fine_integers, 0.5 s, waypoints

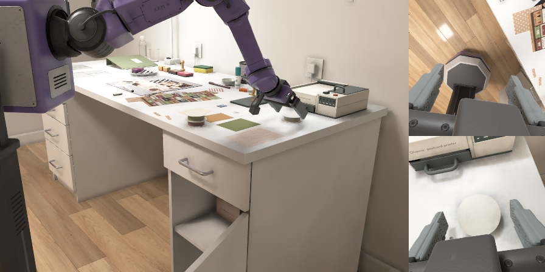R 430 -754 785, 52 -53 -67, -71 -71 0, 94. L 573 -15 1057, 0 0 -100, 0 -100 0, 94. Camera -826 -598 1124, 94 9 -33, 10 -99 0
43044,-75426,78509,24175,-10016,10749,9400,57349,-1497,105659,-31415,-8,-11,9400

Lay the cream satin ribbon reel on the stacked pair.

43566,-76069,77274,24163,-10025,10778,9400,57332,-1507,105671,-31417,-8,-8,9400
